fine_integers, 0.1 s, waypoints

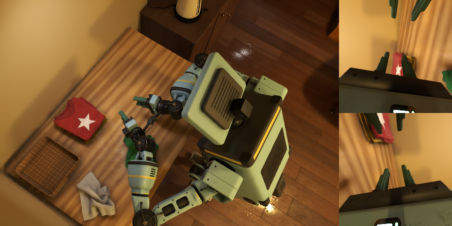R 582 105 182, 91 17 -37, 37 2 93, 34. L 595 210 184, 86 -36 -36, -36 9 -93, 35. Base. Camera 260 552 1412, 12 -36 -92, -84 -53 10
58202,10532,18217,14099,16155,11381,3391,59505,20984,18383,-12606,17958,-12727,3455,0,0,0

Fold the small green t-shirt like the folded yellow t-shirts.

58352,10626,18050,14074,16152,11393,3391,59646,21094,18218,-12574,17969,-12703,3455,-2346,-656,-324
